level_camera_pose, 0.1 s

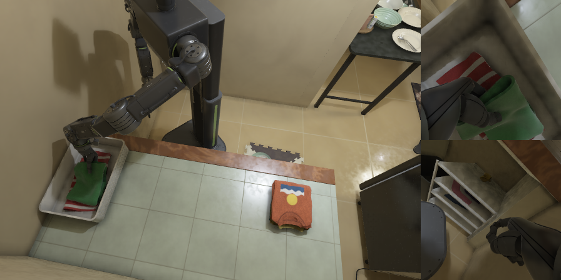R -366 1266 878, 0 100 0, -21 0 -98, 0, tips 28 66 79, 24 92 102, 4 34 54, -9 31 50, -19 31 46. L -506 980 354, -2 49 -87, -2 -87 -48, 9, tips 14 -28 106, 17 -50 106, 4 -49 106, -10 -57 102, -25 -78 91. Base. Camera 1909, 2 89 46, 100 -2 0
R408816470500600500479500402000t500500500i500500500m500500500r500500500l500500500 L374745338498549413498413452009t500500500i500500500m500500500r500500500l500500500 B500500500

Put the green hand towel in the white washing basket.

L374747339498547412499412453000t501492498i500504499m500503499
